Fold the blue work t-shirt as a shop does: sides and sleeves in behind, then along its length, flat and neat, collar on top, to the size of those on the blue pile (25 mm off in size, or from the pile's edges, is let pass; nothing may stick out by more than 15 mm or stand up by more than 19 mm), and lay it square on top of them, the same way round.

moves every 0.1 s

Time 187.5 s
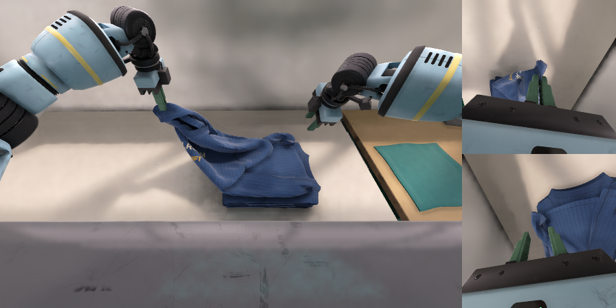C552 R566605363496594535499535406037e621540288 L448589366501600500500500600004e402545304 E500552

R496525493517500502497
R496525493516500502500
R496525495516499502500
R497524499513499502500
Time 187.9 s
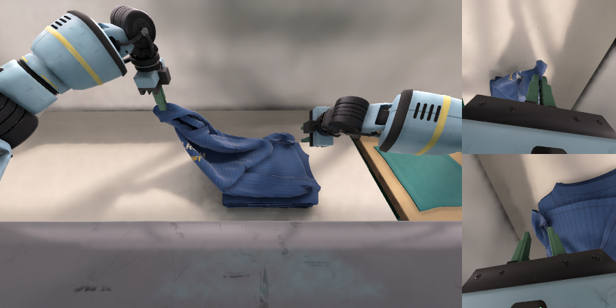C552 R564616360493582556497556417034e626548283 L448589366501600500500500600004e402545304 E500552

R498523502510500501497e502525494
R498522505509500501500e500528494
R498523505509500501500e499529494
R498522505509500501500e497529493
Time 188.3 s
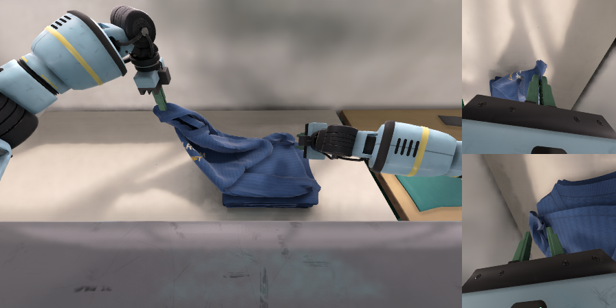C552 R564625362491573567496567426031e626559280 L448589366500600500500500600004e402545303 E500552

R498521504508500500500e497531491
R500512503506500500500e498521493
hold
hold
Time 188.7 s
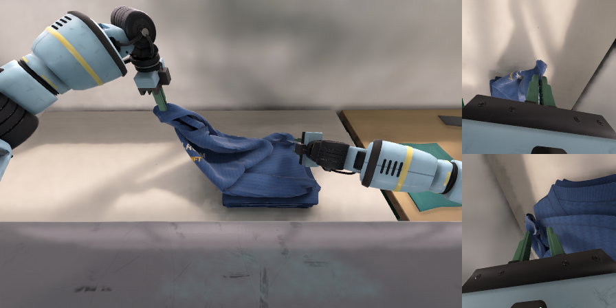C552 R563631363491568573496573432031e626568277 L448589366500600500500500600004e402545303 E500552

hold
hold
hold
hold
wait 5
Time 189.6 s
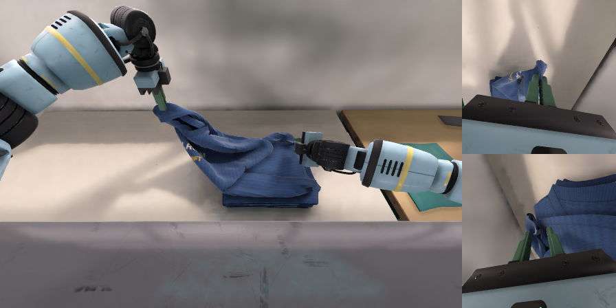C552 R563631363491567573496573432031e626568278 L448589366500600500500500600004e402545304 E500552

R499504503
R498507507499501500500e494508503
R498509508e493511502
R499508508500500500500e494510502
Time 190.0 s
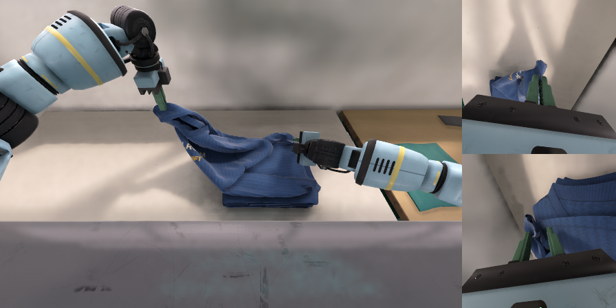C552 R563634365491568573495573431031e624571279 L448589366500600500500500600004e402545304 E500552

R500505510e495508502
R500502511e494506503
R499499512e494505503
R500499512e494505504
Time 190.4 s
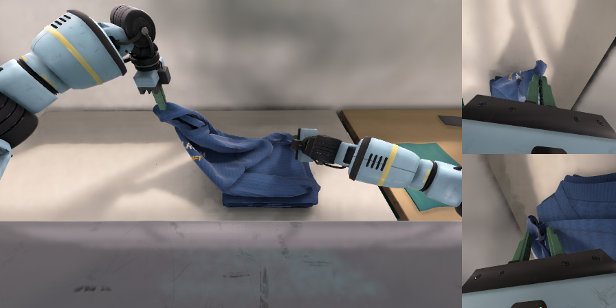C552 R562635370491568573496573432031e621574280 L448589366500600500500500600004e402545304 E500552

R500501512e494505504
R500500511e494505504
R500499507
hold
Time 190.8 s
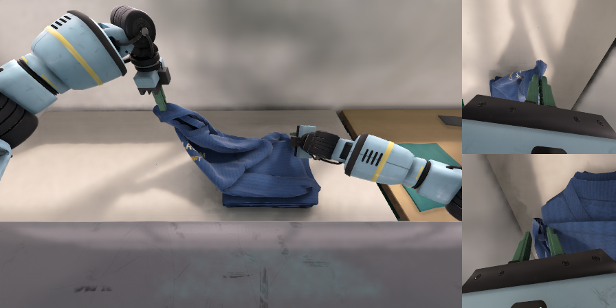C552 R562635374491568573496573431031e619575281 L448589366500600500500500600004e402545303 E500552

hold
R501499500500500500491
R501500500
R500501500e499505498
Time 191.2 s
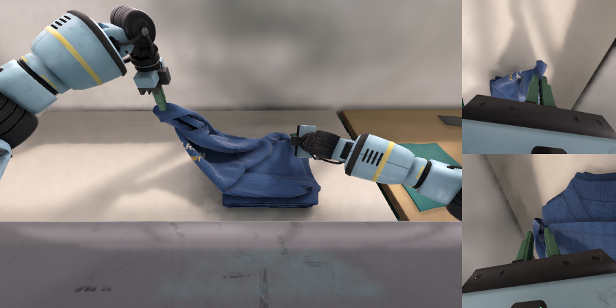C552 R563635374491568573496573431022e619575281 L448589366500600500500500600004e402545303 E500552

hold
hold
hold
R500500500500500500493
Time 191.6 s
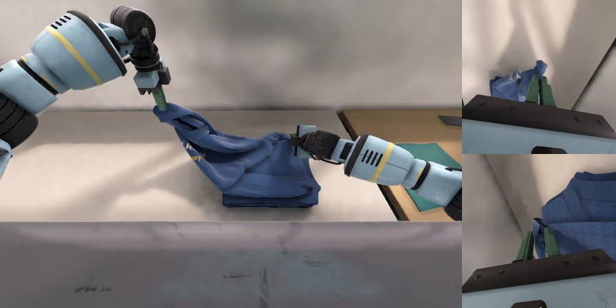C552 R562635374491568573496573431020e619576280 L448589366500600500500500600004e402545303 E500552

Re499504498
hold
hold
hold
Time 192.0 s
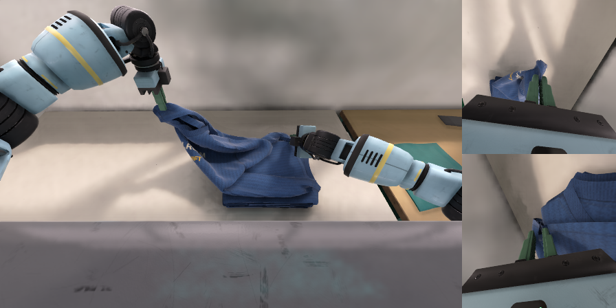C552 R562635374491568573496573431015e619578280 L448589366500600500500500600004e402545304 E500552

R500500499500500500493
Re500505497
R500501499
hold
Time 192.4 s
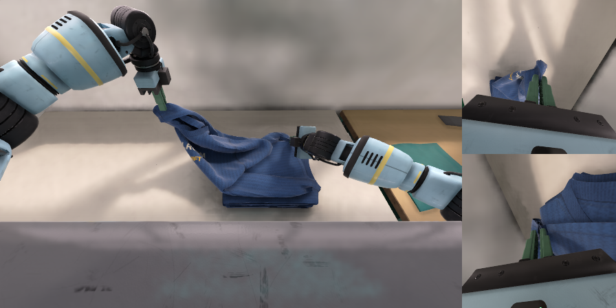C552 R562636373491568573496573431007e619579279 L448589366500600500500500600004e402545304 E500552

R500499501
R500499501500500500494
R500500500
R500501499e499505497
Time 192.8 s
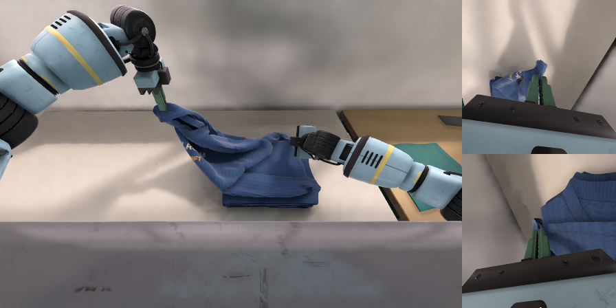C552 R562635374491568573496573431002e619579279 L448589366500600500500500600004e402545303 E500552

hold
hold
hold
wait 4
R501487499495500499500 L494497499
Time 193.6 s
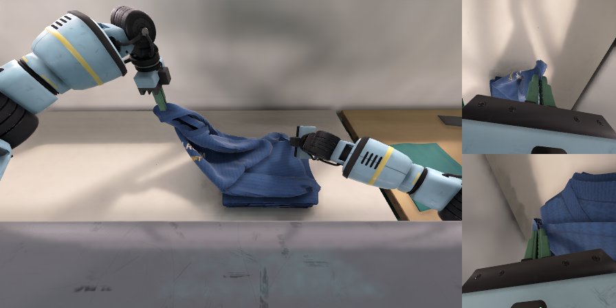C552 R562636374491568573496573431002e618580279 L448589366500600500500500600004e402545304 E500552

R503474498490500498500 L488495498
R503467497488500498500 L485493498
R502470496487500499500 L485495497
R502470496487500499500 L486494497500500501500
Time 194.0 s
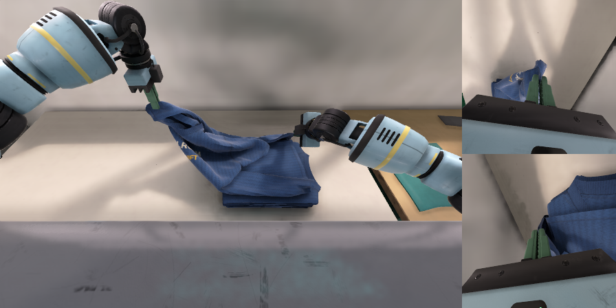C552 R564624373493579561497561421002e620572283 L442587365501600500500500600004e398544302 E500552

R503469497486500498500 L486494498
R503469497486500498500e495477514 L485494498
R502469496487500499500e494477514 L485493497
R502466493486500498500 L485491496
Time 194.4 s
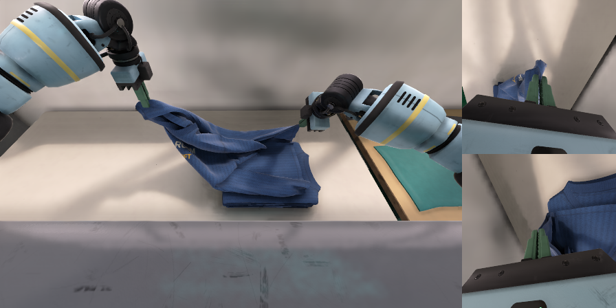C552 R565610371495589544499544410002e618562288 L436584364500600500500500600004e394543299 E500552

R504464489485500498500 L485489494
R504463487485500498500 L485488493
R503463487486500498500 L484488492
R503462487486500498500 L484489492
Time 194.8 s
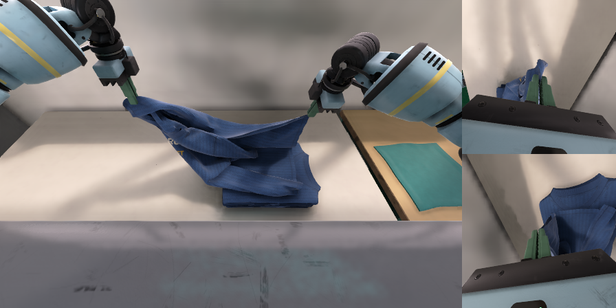C552 R566596367497596527500527404002e615554293 L430580361500600500500500600004e389541296 E500552

R503462487485500498500 L484488493
R504463487485500498500e487475512 L484488493
R503463487486500499500e490468509 L485487492e489490491
R503462486491501499500e498463501 L489479490e489481490
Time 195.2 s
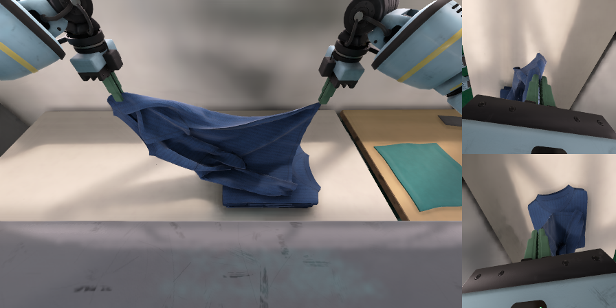C552 R568578360499600503500503400002e611543297 L423574358500600500500500600004e385539292 E500552

R502460484e505461494 L494470487e491473489
R502459482e508460488 L496465485e493470489
R502459482e506462487 L496465485e494471488
R502460482e504465487 L496465485e496471488
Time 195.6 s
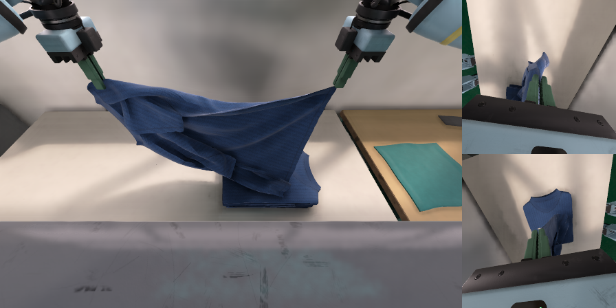C552 R569560353500600501500501400002e613526293 L420560352499600500500500600004e381527288 E500552

R501461483e503465486 L496466486e497471487
R501460483e501466485 L496466486e498472487
R501460483e499467485 L496466486e500473487
R501461487e495467486 L498465489e503471488
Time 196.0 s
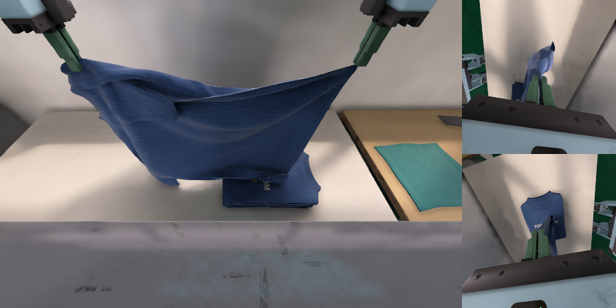C552 R569543345500600501499501400002e614511286 L418545346499600500500500600004e380514282 E500552

R500465492e491470488 L500467492e506472490
R500466494e490474491 L500468495499500499500e509474491
R500464495e489474490 L500466495e511473490
R500466494e488476491 L500467494500500500500e512474490
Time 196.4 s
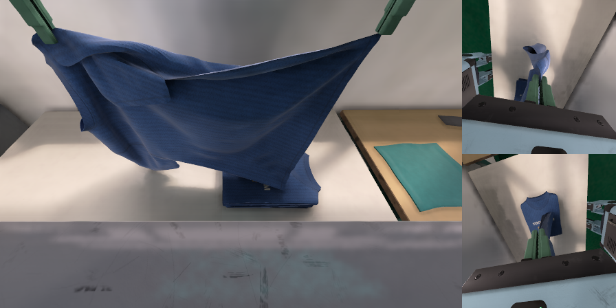C552 R569528342500600500499500400002e610499282 L418531343500600499500501600004e384502278 E500552

R500466494e486477491 L501467494e512478494
R500465494e485478491 L500466494e512480494
R500468495e486483495 L500470495e513482495
R500480496 L500480497
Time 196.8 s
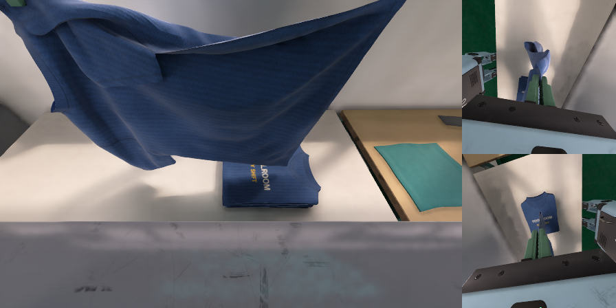C552 R569513340500600500499500400002e604490278 L418517340500600500500500600004e389493275 E500552

R500493499
R501501501
hold
hold
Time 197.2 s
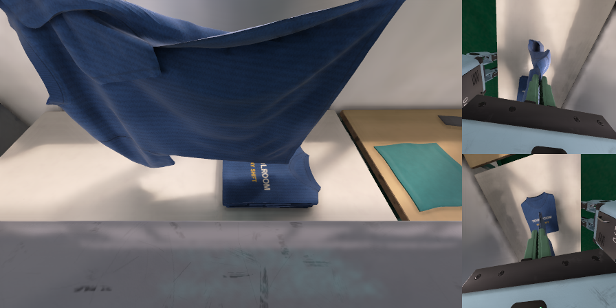C552 R569512340500600500499500400002e603489278 L418515340500600500500500600004e390493275 E500552

hold
hold
R500500500 L500500500
R500500500 L500500500
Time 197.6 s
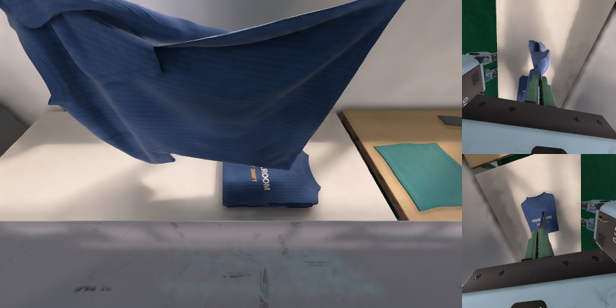C552 R569511340500600500499500400002e603489278 L418515340500600500500500600004e390493275 E500552

hold
hold
hold
hold
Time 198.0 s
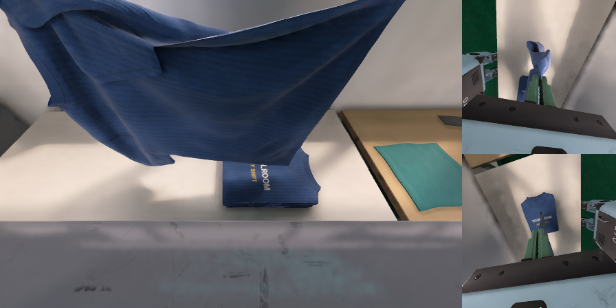C552 R569511340500600500499500400002e603489278 L418515340500600500500500600004e390493275 E500552

hold
hold
hold
hold
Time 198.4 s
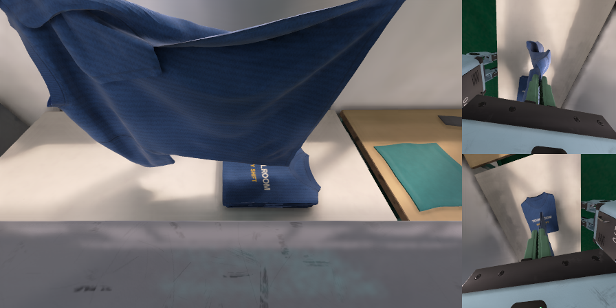C552 R569511340500600500499500400002e603489278 L418515340500600500500500600004e390493275 E500552

hold
hold
hold
hold
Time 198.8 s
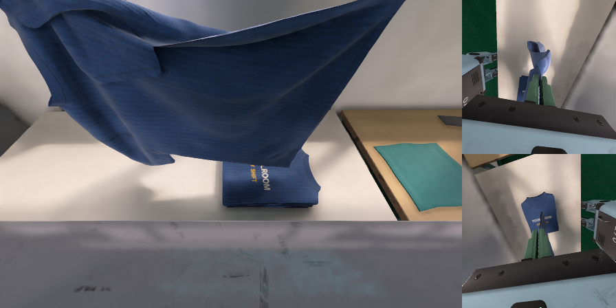C552 R569511340500600500499500400002e603489278 L418515340500600500500500600004e390493275 E500552

hold
hold
hold
hold
hold
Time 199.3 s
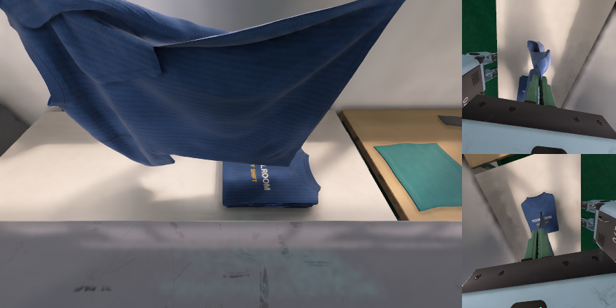C552 R569511340500600500499500400002e603489278 L418515340500600500500500600004e390493275 E500552

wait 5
B499502500
B499505500
B498508500
B497511500
